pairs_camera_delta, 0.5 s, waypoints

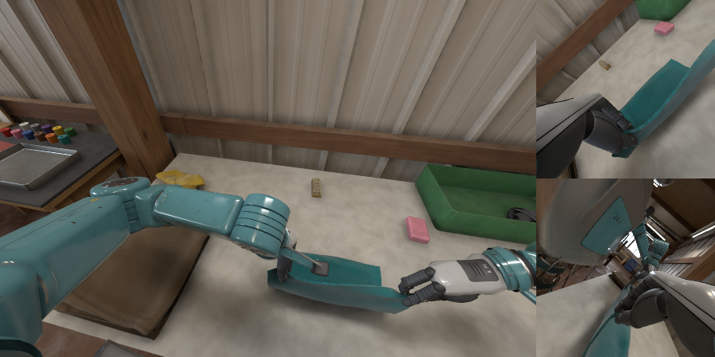R 263 224 388, -42 66 62, -90 -34 -26, 0, tips 13 39 125, 22 48 125, 5 44 124. L 34 204 447, -1 92 40, -29 38 -88, 0, tips 15 -37 125, 22 -49 125, 4 -49 126. Base. Head 18 42. Camera 580, 0 -74 -67

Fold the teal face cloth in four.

R: position x=-1 y=+9 z=-2 rotation rx=-0.1 ry=+0.0 rz=+0.0 thumb thumb_x=+3 thumb_y=+15 thumb_z=-6 index index_x=-2 index_y=-8 index_z=-3 middle middle_x=+0 middle_y=-1 middle_z=+0 | L: position x=-2 y=+9 z=-1 rotation rx=-2.0 ry=-0.5 rz=+0.5 grip=+1 thumb thumb_x=+1 thumb_y=-14 thumb_z=-5 index index_x=-1 index_y=+9 index_z=-4 middle middle_x=+0 middle_y=+5 middle_z=-3 | head pan=-0.1 tilt=+0.0
